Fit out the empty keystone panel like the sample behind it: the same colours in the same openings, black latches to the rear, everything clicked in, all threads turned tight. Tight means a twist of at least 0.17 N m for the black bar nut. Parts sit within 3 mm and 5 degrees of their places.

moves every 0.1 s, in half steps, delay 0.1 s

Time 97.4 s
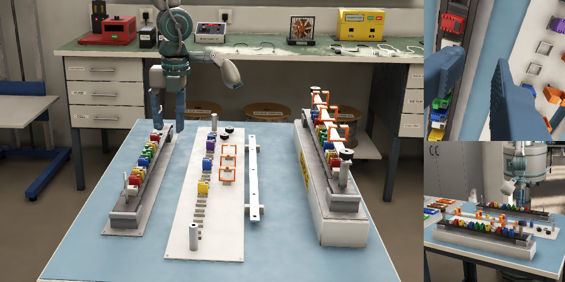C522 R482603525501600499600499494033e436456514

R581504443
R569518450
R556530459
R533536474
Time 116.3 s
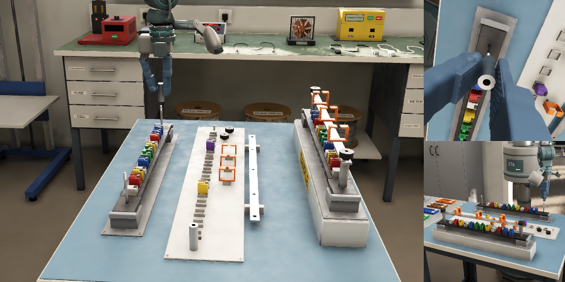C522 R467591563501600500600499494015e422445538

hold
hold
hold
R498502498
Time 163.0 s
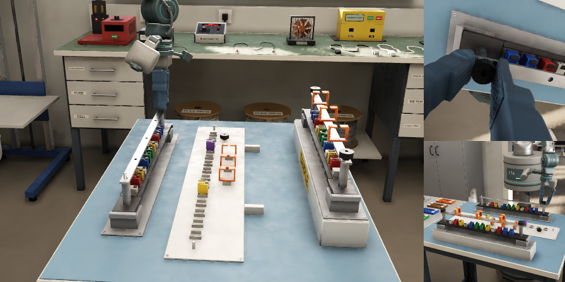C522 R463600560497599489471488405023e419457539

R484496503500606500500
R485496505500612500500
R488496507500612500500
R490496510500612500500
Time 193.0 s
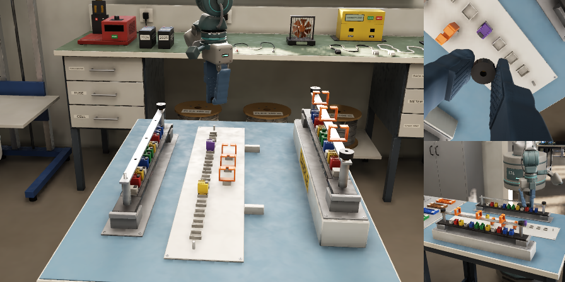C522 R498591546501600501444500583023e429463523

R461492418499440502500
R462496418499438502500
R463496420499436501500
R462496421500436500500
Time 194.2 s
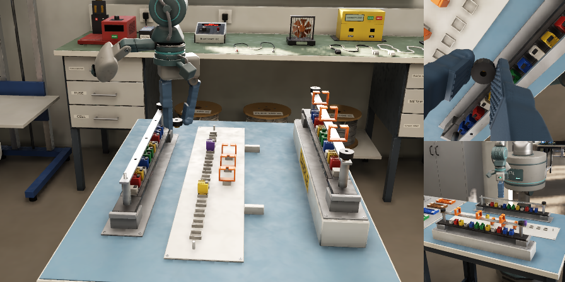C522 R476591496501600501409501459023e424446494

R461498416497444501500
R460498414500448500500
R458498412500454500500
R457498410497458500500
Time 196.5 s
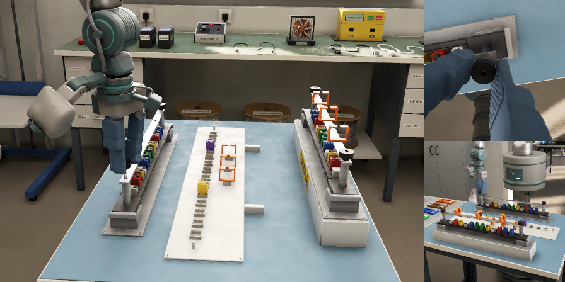C522 R457597455500600499449499414023e419446467

R499512503
R498508501
R498506501
hold
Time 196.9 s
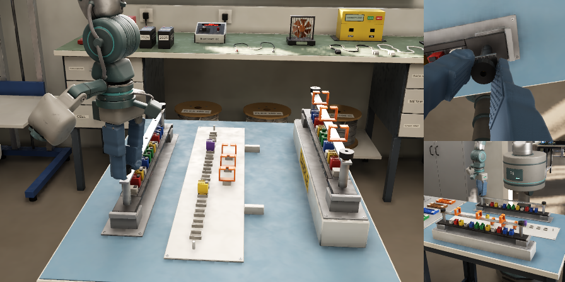C522 R457599455500600499449499414023e421448467

R498500501
hold
hold
R495498503500534500500
R494498506500570500500
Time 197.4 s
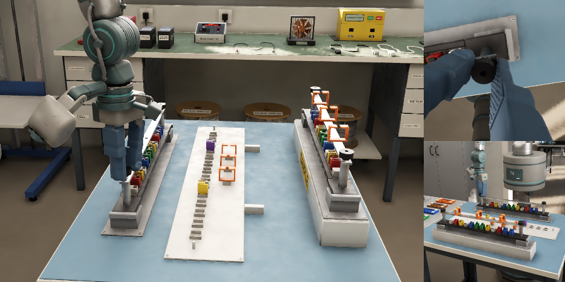C522 R457600455500600499442499419024e421448467

R491498509500594500500
R492498511501606499500
R494500513503612499500
R496500514502614501500
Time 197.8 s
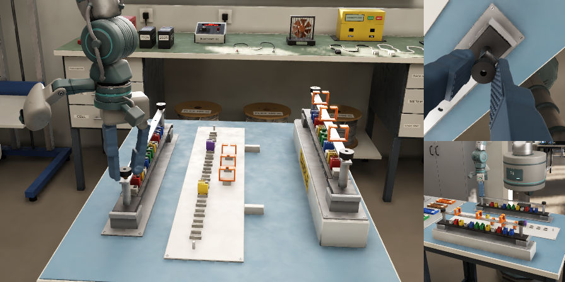C522 R456600457500600500400500491023e421448468

R499500514502616500500
R500500512502616500500
R503502512502614500500
R505502511500614500500
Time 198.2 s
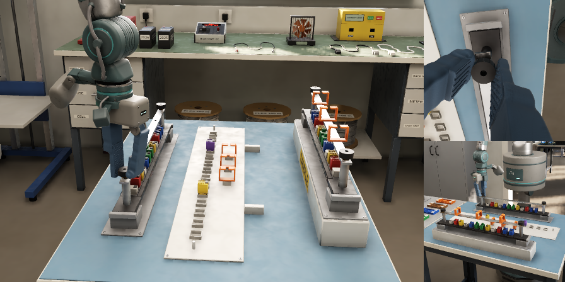C522 R457600459500600500428500569023e421448469

R507502509500616500500
R508502506501616498500
R509502505501616498500
R510502503501616498500
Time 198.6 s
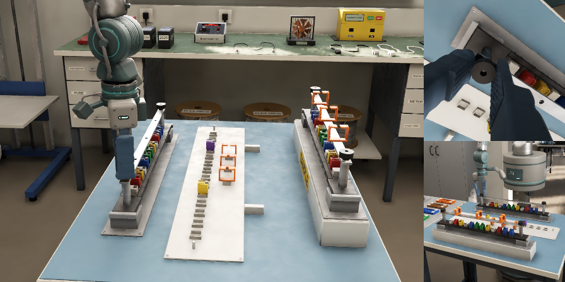C522 R459600460500600500495500600023e422448470

R508502500500616500500
R508502497500614500500
R507502495499614498500
R506500494499616498500
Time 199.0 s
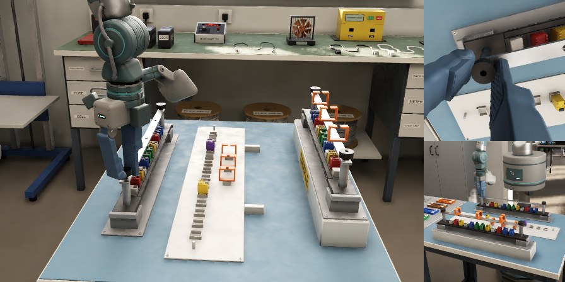C522 R461600459500600500572500570023e422449470

R503500491499616499500
R501500491498616499500
R499500491498616499500
R497500490498616500500
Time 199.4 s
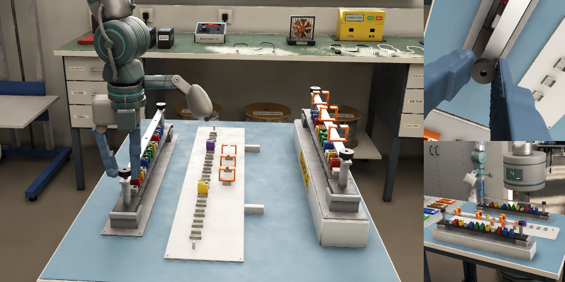C522 R462600457501600500600499491023e422450468

R493500491498616500500
R491500492498616501500
R490500494498614501500
R488500495499612501500
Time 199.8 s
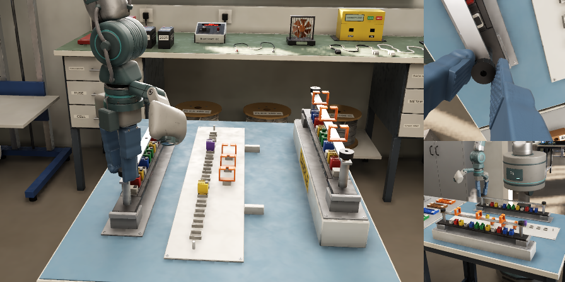C522 R461600455501600500550499413023e422449467

R490500497499602502500
R489500500499584502500
R494500501500548502500
hold
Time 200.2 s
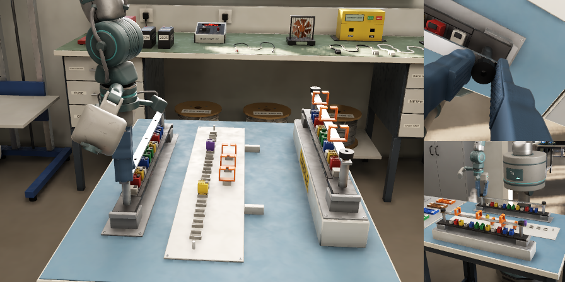C522 R459600454501600500503500400023e421449467

R498500500500502500500
hold
hold
R498500502498500500510
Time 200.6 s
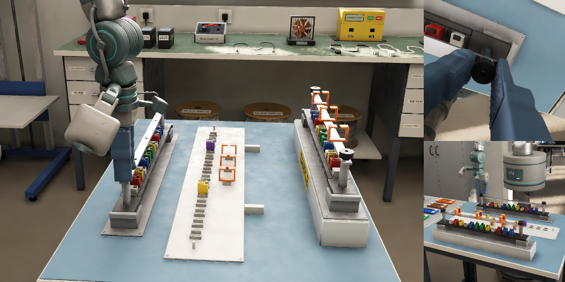C522 R459600454500600500502500400023e421449466

hold
hold
hold
R498498502500494500500
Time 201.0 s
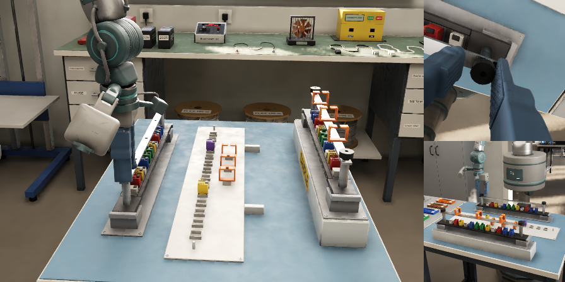C522 R459600454500600499502499400033e421449467

R502494500500466500500
R506490498500432500500
R510490501498404498500
R513494506499388498500
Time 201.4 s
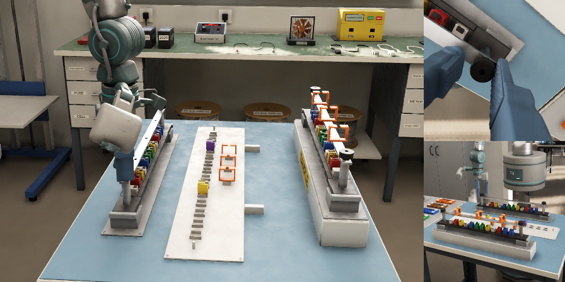C522 R461599454501600499544498410033e421449467

R510498512499382497500
R507498513500380497500
R504498515499380496500
R503498514500380496500
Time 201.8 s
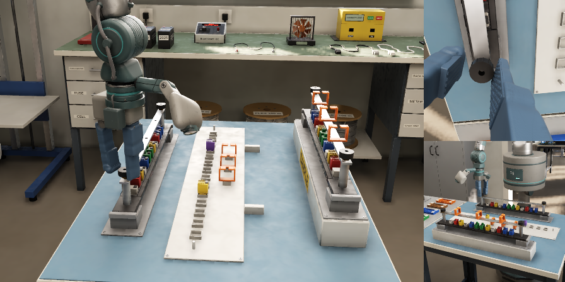C522 R463599457503600499597496478033e422449469

R498498515501382496500
R494498516502386498500
R491496515502386498500
R490498513503386497500
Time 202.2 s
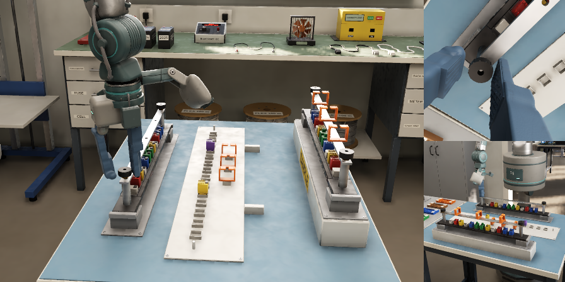C522 R462599460504600502581495559033e421448469

R486498510504384498500
R483498508504382499500
R484496505503380498500
R484498501504380499500
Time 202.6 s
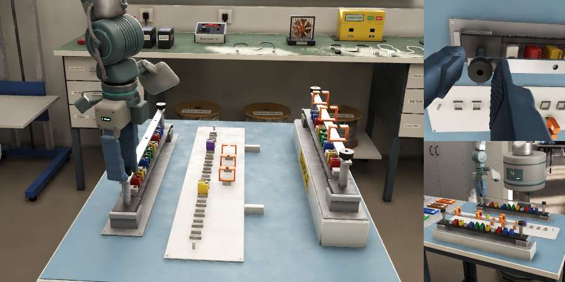C522 R459599461502600507507493600033e421448468

R482498498502380502500
R482498496502380502500
R486498493501380503500
R486498489502382504500
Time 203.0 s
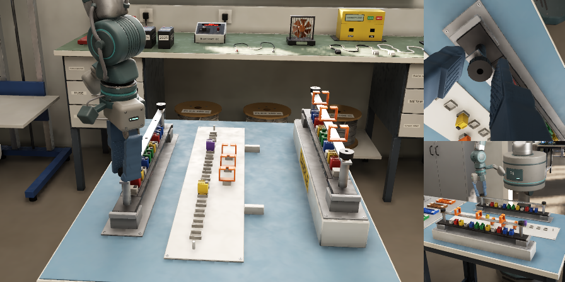C522 R456599460494600506427492568033e421449468

R489498486501382504500
R493498483501380502500
R496498484499380503500
R500496484498382502500
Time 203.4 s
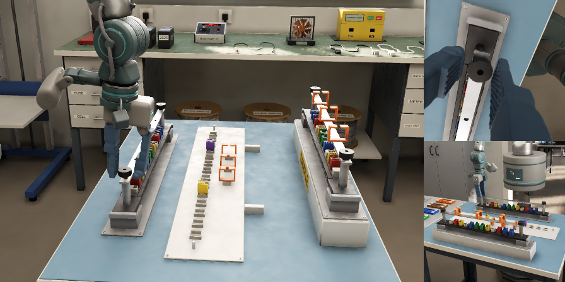C522 R455599457490599499402490486033e422449469

R503496486498394502500
R505498489498410501500
R506500497497444501500
R505502504497478500482
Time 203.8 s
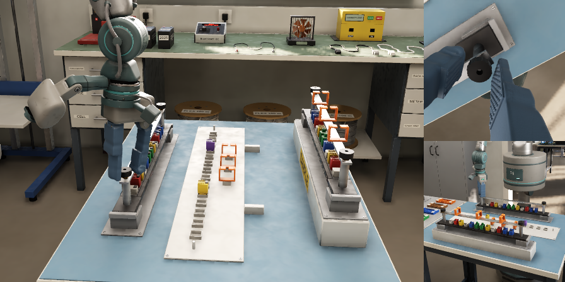C522 R456600454491599491430488430033e423449470

hold
hold
hold
hold
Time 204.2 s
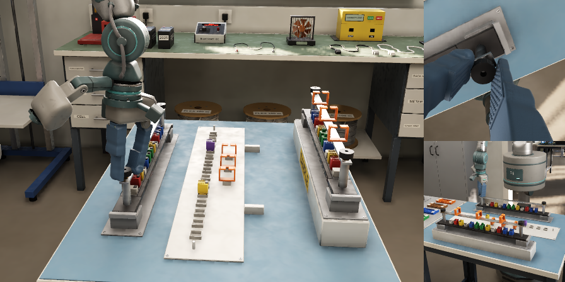C522 R457600455492599490431487429023e423450471

hold
R497498500500502500500
R494498503500528500500
R492498506500562500500
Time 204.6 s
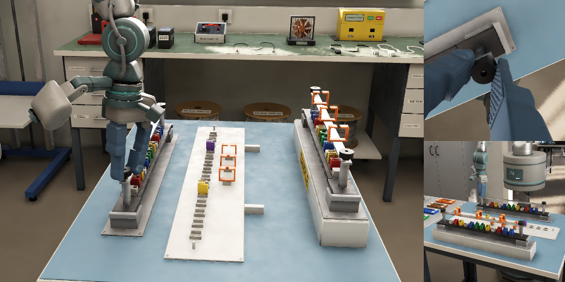C522 R457600455491599491426487434023e423450471

R493498510500590500500
R493498512500608500500
R495498513500616500500
R498498514500618500500
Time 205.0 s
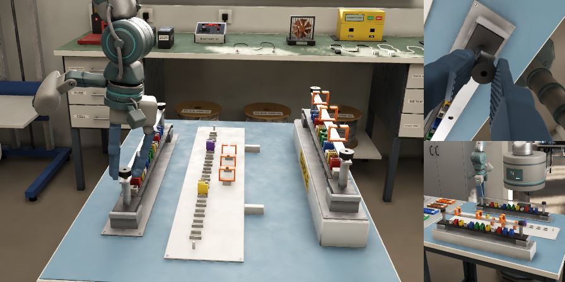C522 R456600457488599500401488503023e423450469

R501498514500618500500
R504498513502620499500
R507498512502620499500
R508498512500618500500
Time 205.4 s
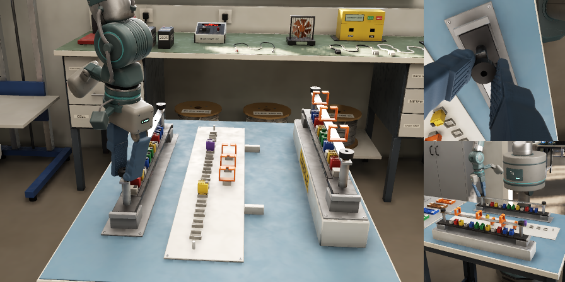C522 R457600460493599510439488578023e422450466

R509498508500618500500
R510498506500618500500
R512498502500618500500
R510498499500618500500
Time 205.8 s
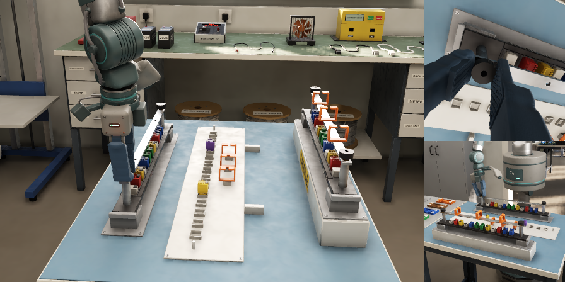C522 R460600460504599512532488594023e421449465

R510498497499618498500
R509500495499618498500
R506500495500608500500
R504500495500596500500
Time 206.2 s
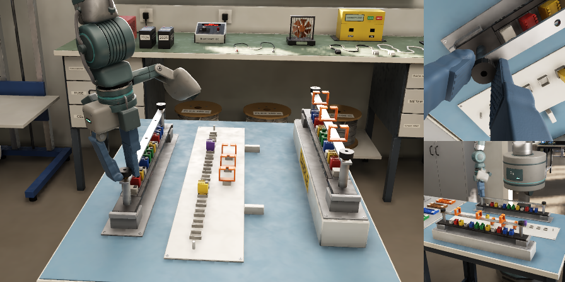C522 R462600459512599506587487548023e420448466

R501500494500588500500
R500500494498578499500
R498500496498570500500
R498500494498568500500
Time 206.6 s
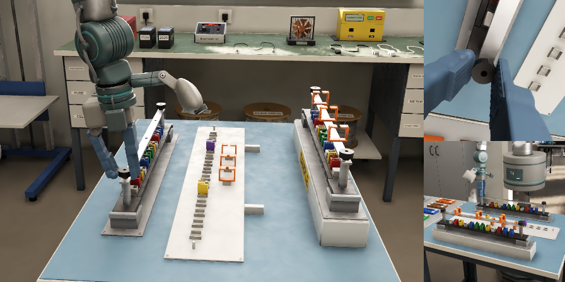C522 R462600457513599498599487491023e421448468

R497500494500568500500
R496500495500568500500
R496498495499570498500
R494498494497572499500
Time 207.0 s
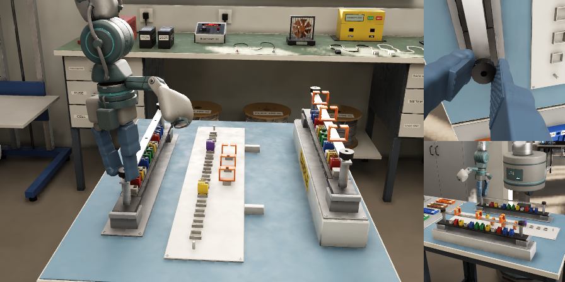C522 R462600455510599492577487438023e421448470

R493498495497576500500
R493498496499570499500
R495498497498540499500
R498498499498512499500
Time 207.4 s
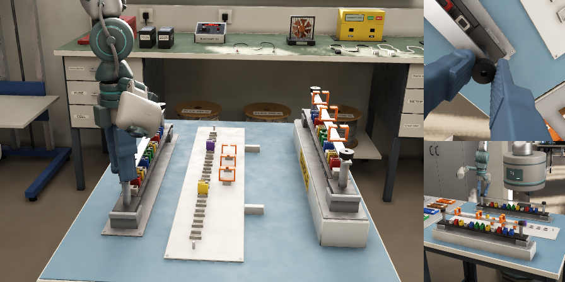C522 R461600454506599489548487413023e422448471

hold
hold
R500498500498500499510
hold
hold
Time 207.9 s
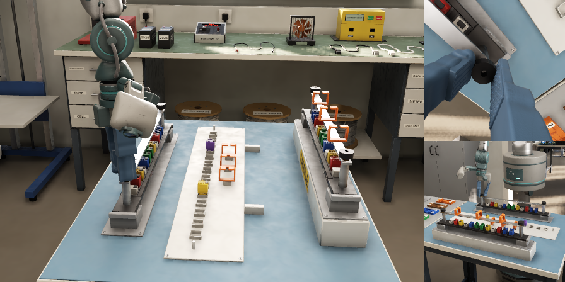C522 R461600454507599489548487413033e422448471

hold
R499496502500490500500
R504494502500458500500
R508492502500432500500
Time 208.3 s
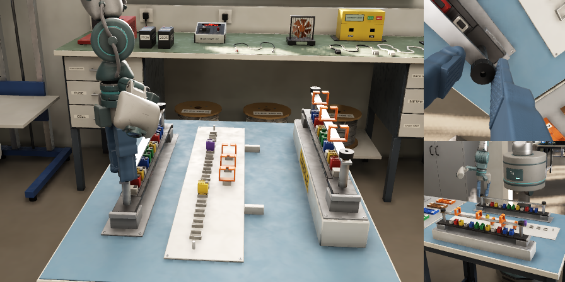C522 R462600455509599490564487424033e422448471

R507494504500424500500
R503496508500426500500
R504498510500426500500
R502498513502426499500
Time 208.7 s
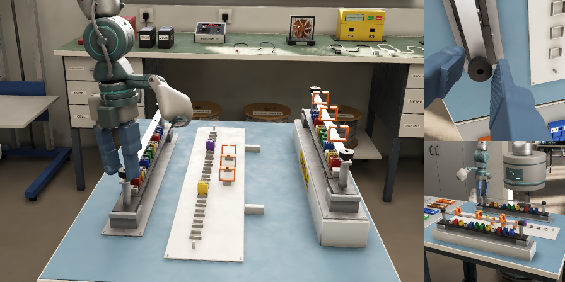C522 R463599456512599495594487469033e421447469

R500498513502426499500
R500498513502426499500
R498498513500422500500
R497498512500416500500
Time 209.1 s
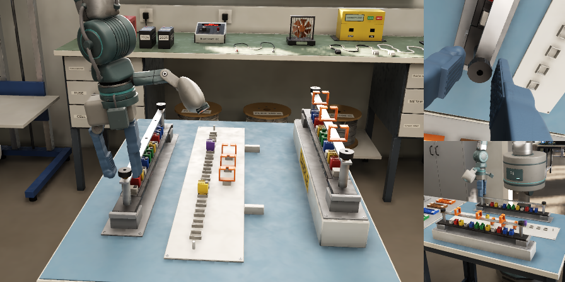C522 R463599458513599501598487516033e420447468

R495498514502412500500
R490498514502400499500
R487496514501386498500
R483496510500380500500
